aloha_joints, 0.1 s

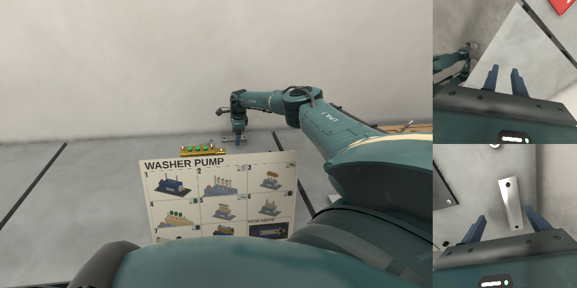R joints 76 37 -105 37 -78 67 115, 575 -421 41, -1 0 -100, 90 -43 -1, 85. L joints 120 62 -122 94 -77 84 -62, 468 372 270, 0 1 -100, 100 0 0, 28. Torso joints 479. Base. Head -30 45. Camera 100 -40 589, 61 -35 -71, -50 -87 0
[2.091, 1.077, -2.129, 1.645, -1.344, 1.470, -1.082, 0.25, 1.321, 0.644, -1.832, 0.654, -1.359, 1.171, 2.011, 0.78, 0.479, 0.000, 0.000, 0.000, -0.519, 0.784]

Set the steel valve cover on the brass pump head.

[2.091, 1.077, -2.129, 1.646, -1.344, 1.470, -1.081, 0.25, 1.275, 0.600, -1.820, 0.570, -1.346, 1.150, 1.962, 0.78, 0.479, 0.000, 0.000, 0.000, -0.519, 0.784]
